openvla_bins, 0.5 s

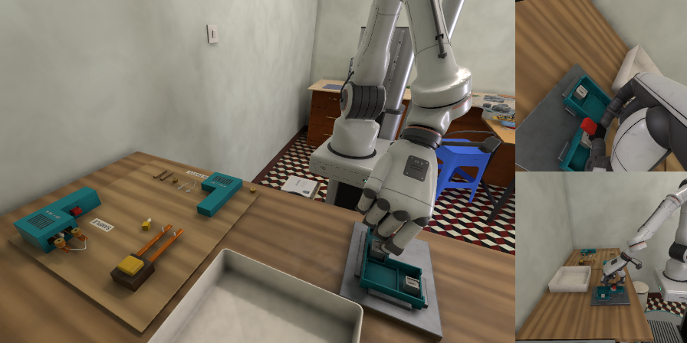R 255 134 500, -15 76 64, -43 53 -73, 11, tips 25 44 154, 25 87 156, 9 64 89, -14 60 80, -31 60 72. Base. Camera 433, 0 -86 -51

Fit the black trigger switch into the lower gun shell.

127 128 128 128 128 128 0 128 128 128 128 128 128 128 128 128 128 128 128 128 128 128 128 128 128
